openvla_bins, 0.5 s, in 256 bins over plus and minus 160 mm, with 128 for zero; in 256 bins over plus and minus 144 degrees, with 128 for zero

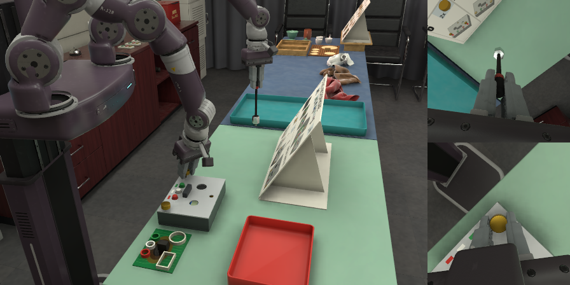R -81 85 1129, -21 71 67, 78 -29 56, 23. L 147 -201 1318, 3 89 44, -95 16 -26, 13. Base. Camera 1451, -3 -89 -45

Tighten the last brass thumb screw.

128 124 126 128 128 128 0 128 128 128 128 128 128 0 128 128 128
